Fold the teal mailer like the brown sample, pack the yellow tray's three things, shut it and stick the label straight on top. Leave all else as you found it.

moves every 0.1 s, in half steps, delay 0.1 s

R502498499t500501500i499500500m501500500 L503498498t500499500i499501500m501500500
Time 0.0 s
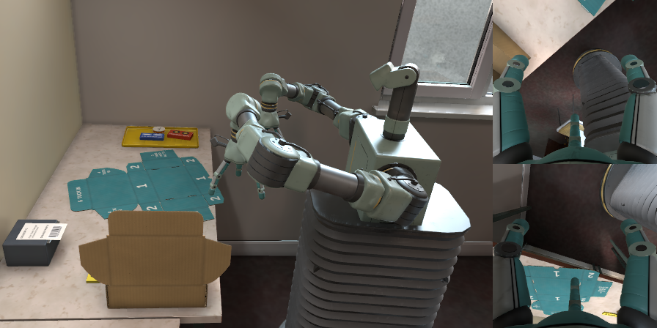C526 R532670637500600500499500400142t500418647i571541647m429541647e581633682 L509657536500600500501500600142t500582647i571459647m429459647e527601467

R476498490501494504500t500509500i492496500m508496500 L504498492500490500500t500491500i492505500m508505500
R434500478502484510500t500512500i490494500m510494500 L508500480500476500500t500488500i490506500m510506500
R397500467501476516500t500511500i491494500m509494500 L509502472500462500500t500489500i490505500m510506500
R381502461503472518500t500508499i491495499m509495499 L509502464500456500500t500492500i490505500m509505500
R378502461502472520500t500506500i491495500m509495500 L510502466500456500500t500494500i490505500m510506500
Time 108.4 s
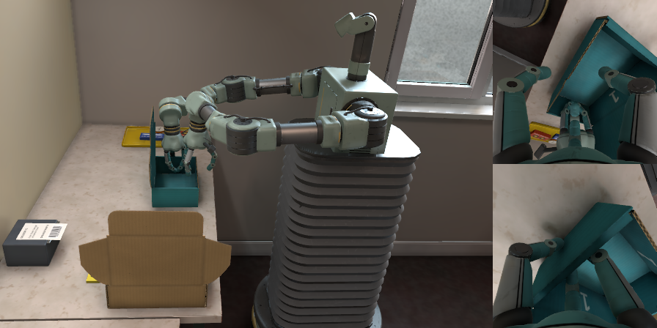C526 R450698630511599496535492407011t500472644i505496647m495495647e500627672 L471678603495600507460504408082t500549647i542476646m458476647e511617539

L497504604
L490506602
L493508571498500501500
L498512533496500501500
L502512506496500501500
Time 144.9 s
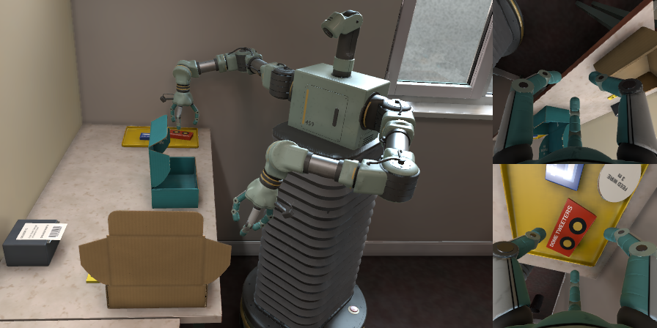C526 R442689724500600496514504599099t500443647i549528647m450529646e510613733 L517672509467594502487497401050t500533646i529484647m471483646e604617489

R495552496t500500499i500500499
R498542497t500501500i501500500
R502532499
R503526501
R503516501i499500500
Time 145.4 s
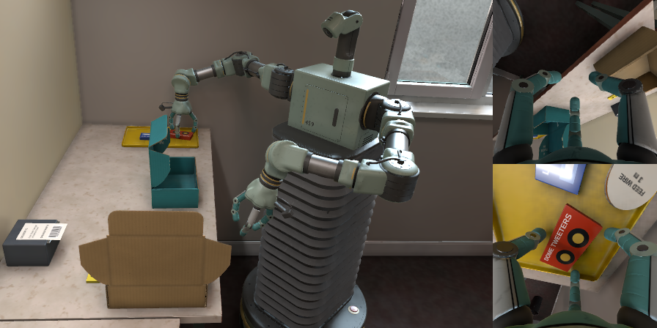C526 R440699724500600496513504599098t500443647i550529646m451529646e507617732 L516672509467594502487497401050t500533646i529484647m471483646e604617489

R503508501i499500500
hold
Rt500502500i498499500m502498500
Rt500503500i494497500m505497500
R502500499t500507500i489493500m511493500
Rt500511499i483490499m516490499
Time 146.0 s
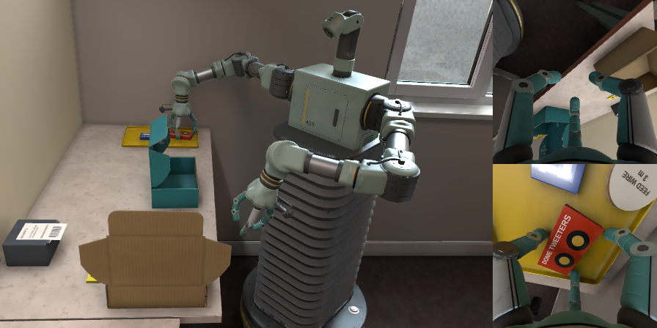C526 R440701724500600497513503599096t500445647i549529646m451528646e507618732 L517672508467594502487497401050t500533646i529484647m471483646e604617489

R503500498t500508500i488493500m512493500
Rt500498500i504502501m496502501
Rt500496500i507504501m493504501
Rt500496500i508504501m491504501
Ri507503500m492504500
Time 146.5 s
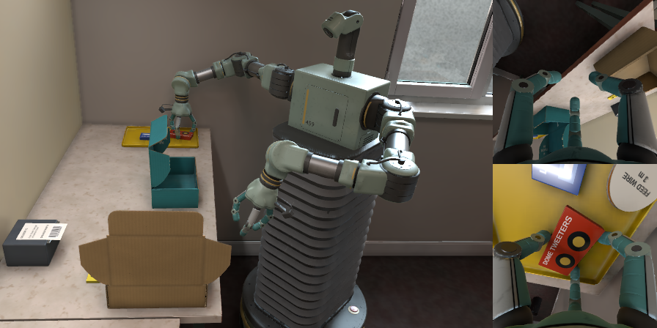C526 R440701724500600497513503599081t500449647i541524646m459524646e507618732 L517672508467594502487497401050t500533646i529484647m471483646e604617489

Ri506503500m493503500
Rt500501500i502500500m498501500
Rt500505500i495497500m506496500
R503500498t500509499i488493499m513493499
Rt500512499i483490498m518490498
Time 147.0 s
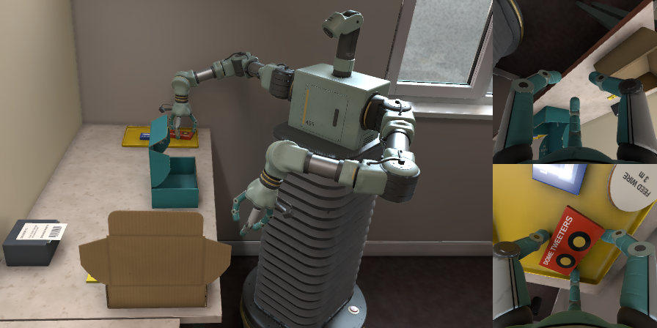C526 R440701724500600497513503599086t500450647i544526646m455526646e507618732 L517672509467594502487497401050t500533646i529484647m471483646e604617489

R503500498t500508499i488493499m512493499
hold
Rt500508499i492494499
Rt500510499i489492499m509494499
Ri489492498m509493498
Rt500514498i486490497m513491497
Ri486489497
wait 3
R503488498m511491498e502506499
R505474494e504496502
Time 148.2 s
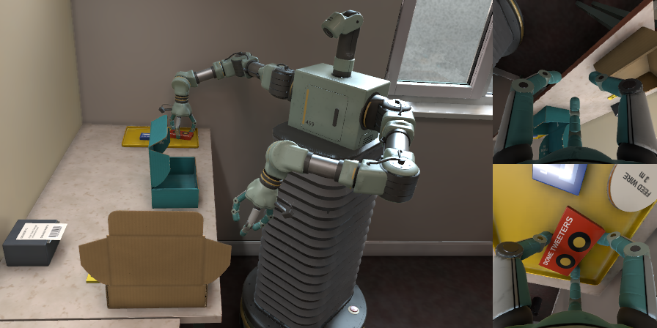C526 R440701723499600497513503599073t500454646i538523646m463522646e507618732 L517672509467594502487497401050t500533646i529484647m471483646e604617489

R508450470498508501500e515484507
R518434441498514501500i488489498m511490498e513478508
R526424414498522501500e516476509
R532430400498524501500e508482504
R536436394498526501500i488488497e504490502
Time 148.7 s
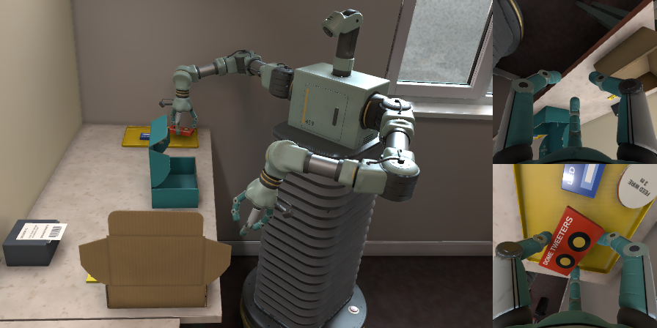C526 R443689712498600496522504597073t500453646i537522646m463522646e511614733 L517672508467594502487497401050t500533646i529484647m471483646e604616489

R538438393498526501500e497492499
R539438395498524501500e491494497
R539436395498524501500e479498490
R537432396498524501500
R535432396497524502500
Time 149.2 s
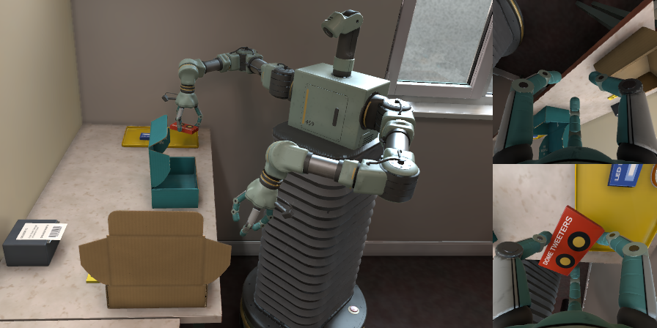C526 R450677690497600496539505592073t500453646i538522646m463522646e510613733 L517672509467594502487497401050t500533646i529484647m471483646e604616489

R535434396497524502500
R535432396497526499500e439502469
R533432397497526499500i489488497m510490498
R532432395497526499500
R531436393498526501500
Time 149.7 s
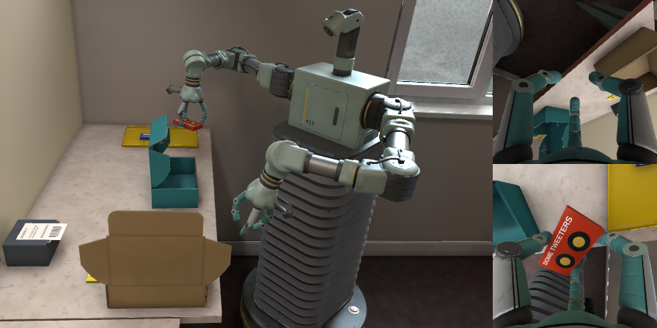C526 R457662666494600495556507583073t500453646i538522646m463522646e499612728 L517672509467594502487497401050t500533646i529484647m471483646e604616489

R531438391498526501500
R529444387498528501500
R529450385498528501500
R530462382497530502500m509490497
R532472381497532502500
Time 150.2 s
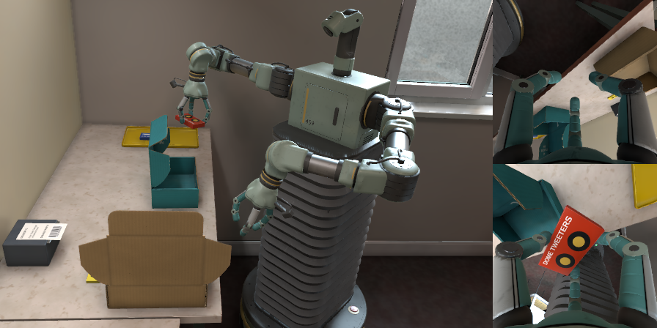C526 R463649641492600496572509569073t500453647i538521646m463521647e478608711 L516672509467594502487497401050t500533646i529484647m471483646e604616489

R532492381497534502500
R533510382497536502500
R532536388497538502500
R530558399497538502500i489488497m508490498
R523584421497538502500e469530407
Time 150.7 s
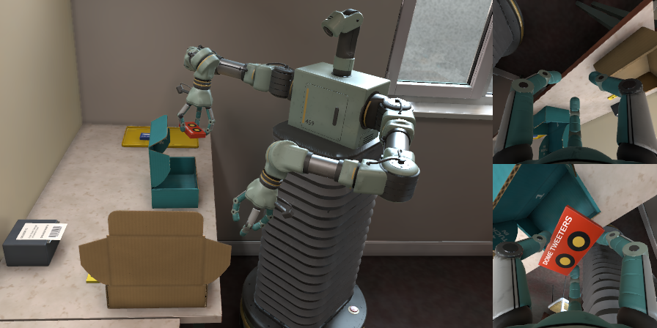C526 R469649614489599496587511548073t500453647i538521646m463521646e460605684 L517672508467594502487497401050t500533646i529484647m471483646e604616489

R517602447497538502500
R506612484497538502500
R496608512497534502500
R495574521497524502500
R497534514
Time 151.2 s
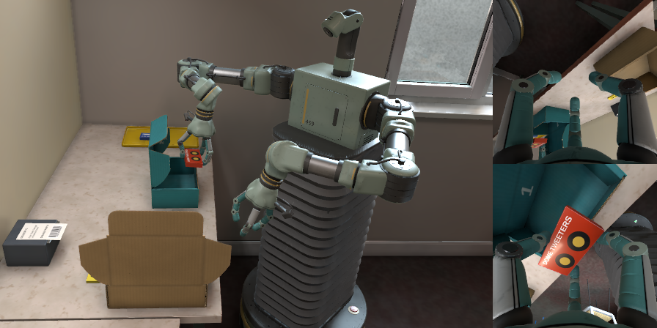C526 R471672604487599498597513520073t500453647i538521646m463521646e457614672 L517672508467594502487497401050t500533646i529484647m471483646e604616489

hold
hold
Ri490488497m507490498
hold
hold
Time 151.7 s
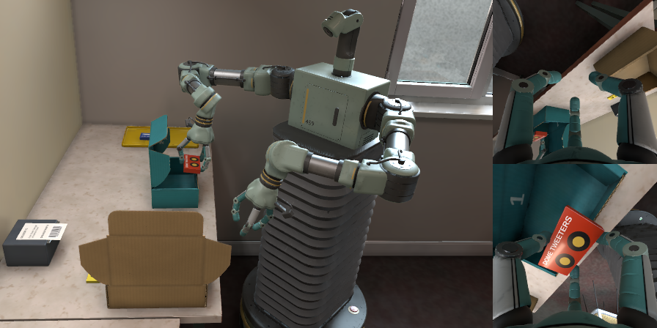C526 R470677606486599498598514515073t500453647i538521646m463521646e457617674 L517672508467594502487497401050t500533646i529484647m471483646e604616489

hold
hold
hold
R472500495501500497500
R442506489501500494500
R423518488501500494500
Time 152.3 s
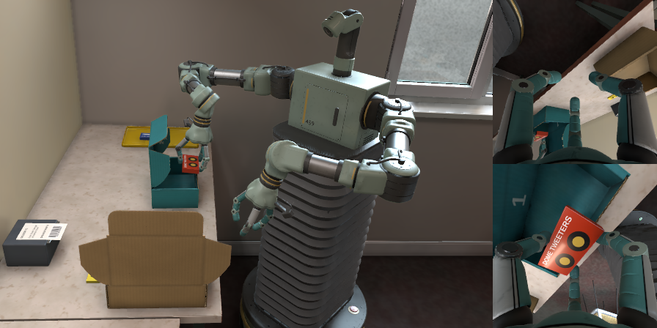C526 R466677605488599498598512515073t500452647i538521646m463521646e457617674 L517672508467594502487497401050t500533646i529484647m471483646e604616489

R429532489501498494500
R454552493
R478570496
R494580499
R503580501
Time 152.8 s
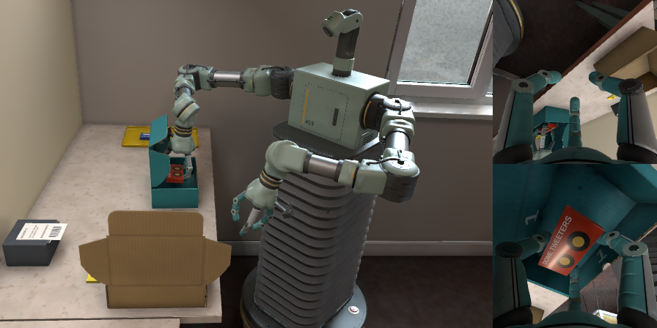C526 R455690603491600499598509516073t500452647i538521646m463521646e458621674 L516672509467594502487497401050t500533646i529484647m471483646e604616489

R503560501
R503538501
R503520501
R503514501t500511499i492492498m505493499
Rt500504500i497497500m502497500
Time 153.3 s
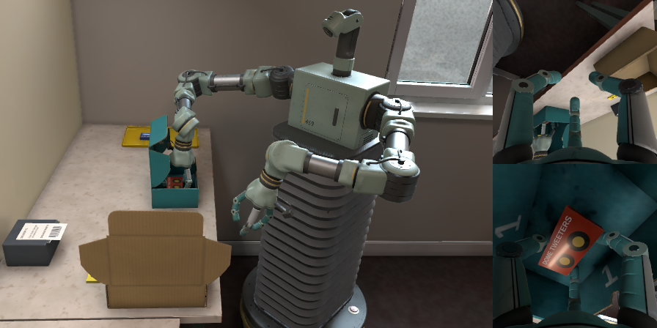C526 R456700603490600499598510516073t500452647i538521646m463521647e458626673 L516672509467594502487497401050t500533646i529484647m471483646e604616489

R503502501t500499500i501500500m499500500
Rt500498500i502501500m498501500
Rt500498500i503502500m497502500
Rt500497500i504502500m495503500
Rt500494500i510505500m489506500
Ri511506500m488507500
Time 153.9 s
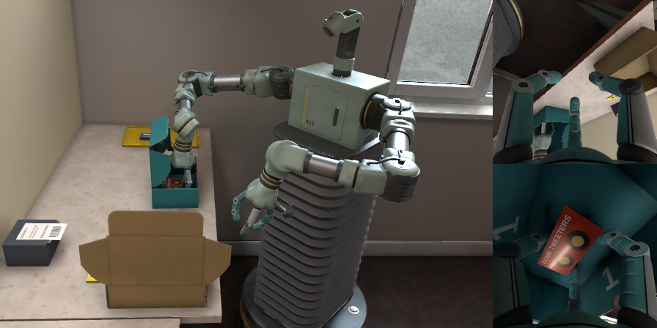C526 R456700603491600499598510516078t500448647i539522646m462522646e458626673 L517672509467594502487497401050t500533646i529484647m471483646e604616489

Rt500499500i510506500m489507500
Ri507505500m492506500
Rt500502500m494504500
Rm496503500
hold
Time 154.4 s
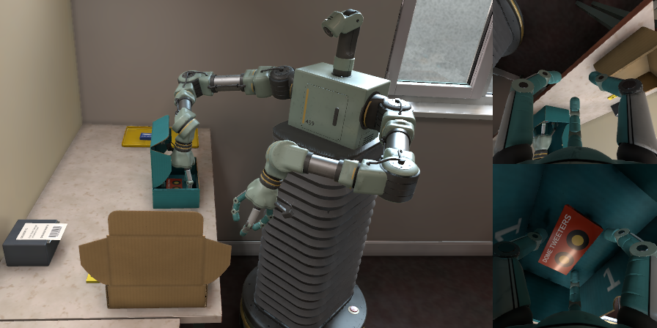C526 R456700603491600498598510516097t500445647i550529646m451529646e458626673 L517672509467594502487497401050t500533646i529484647m471483646e604616489

Ri501500500m499501500
Ri500499500m500500501
Rm500499501
Ri499498501m501499501
Ri497498500m502498500
hold
Ri496498500m503498500
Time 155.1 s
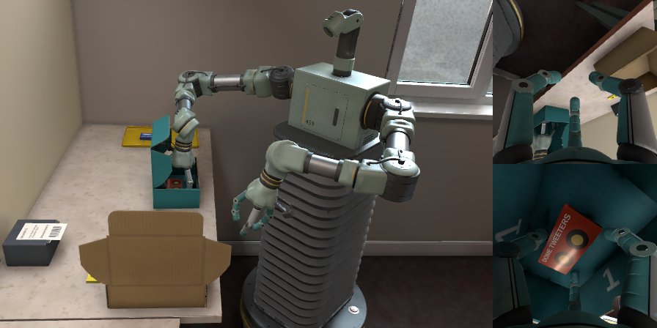C526 R456700603491600498598509516097t500446647i550528647m450529647e458626673 L517672509467594502487497401050t500533646i529484647m471483646e604616489

Rm504498500
Ri497499500
Rm505498501
R503482501t500498499i498500500m502500500
R503442501t500503500i494497500m506497500
R506402501t500508500i489494500m510494500
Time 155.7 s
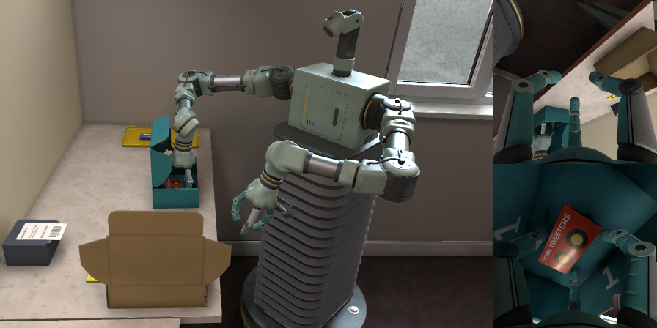C526 R456697603491600499598510516091t500445646i545526646m454527646e458625673 L516672508467594502487497401050t500533646i529484647m471483646e604616489

R517380503t500513499i484491498m516491498
R539388507t500499500i503502500m498501500
R574416512t500495500
R591432512500494500500e496476491
R581426505502482499500t500498500e492468481
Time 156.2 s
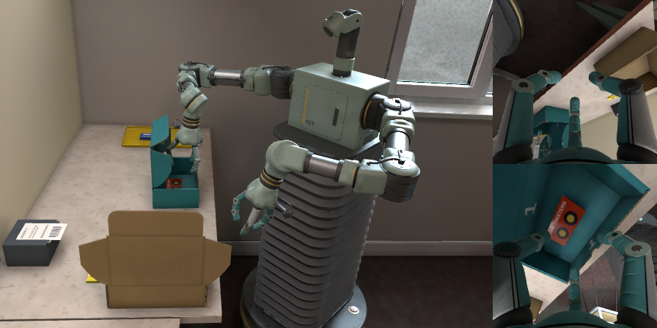C526 R464677605490599498598510516083t500449647i542525646m457524647e458617675 L517672509467594502487497401050t500533646i529484647m471483646e604616489

R552406501502470499500
R521398512503462498500
R500398532503458498500
R487410558501456497500
R480426580501456497500
